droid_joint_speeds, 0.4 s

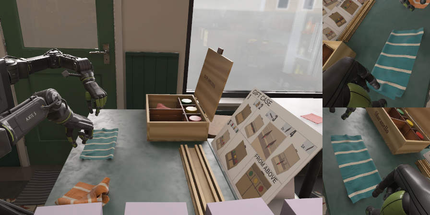R joints 91 48 -87 127 72 -60 44, 400 -64 891, -7 7 -99, 74 67 0, 8, tips 15 30 124, 16 63 125, 6 44 74, -10 40 66, -22 39 60. L joints 86 73 -83 125 89 -56 13, 403 206 890, -6 -7 -100, -75 66 0, 10, tips 15 -29 125, 15 -65 126, 6 -44 75, -10 -40 66, -22 -39 59. Torso joints 311. Base. Camera 614 -832 1347, 9 92 -38, 100 -8 4

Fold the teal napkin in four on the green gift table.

[0.00, 0.00, 0.00, 0.00, 0.00, 0.00, 0.00, 0.91, 0.000, 0.000, 0.000, 0.000, 0.000, 0.000, 0.000, 0.000, 0.000, 0.000, 0.000, 0.000, 0.000, 0.000, 0.000, 0.00, 0.00, 0.00, 0.00, 0.00, 0.00, 0.00, 0.03, 0.001, 0.089, -0.002, 0.009, -0.082, -0.005, -0.008, -0.137, 0.122, -0.008, -0.149, 0.141, -0.017, -0.140, 0.118, 0.000, 0.000, 0.000, 0.000]
